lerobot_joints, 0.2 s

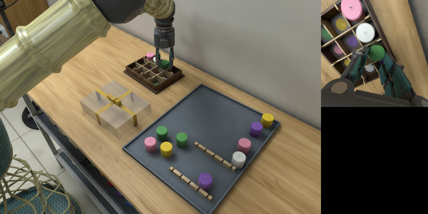R joints 121 14 43 84 -51 -61 -7, 838 -36 65, 0 0 -100, 80 -60 0, 36. Torso joints 539. Base. Camera 307 -778 675, 40 60 -69, 81 -58 -3
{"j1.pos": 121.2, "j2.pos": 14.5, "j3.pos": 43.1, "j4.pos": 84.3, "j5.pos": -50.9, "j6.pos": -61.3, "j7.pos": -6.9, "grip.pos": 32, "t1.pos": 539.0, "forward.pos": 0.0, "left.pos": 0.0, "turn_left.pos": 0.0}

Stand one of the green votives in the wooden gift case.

{"j1.pos": 121.1, "j2.pos": 14.5, "j3.pos": 43.0, "j4.pos": 84.3, "j5.pos": -50.9, "j6.pos": -61.0, "j7.pos": -7.0, "grip.pos": 0, "t1.pos": 539.1, "forward.pos": 0.2, "left.pos": 0.1, "turn_left.pos": 0.0}
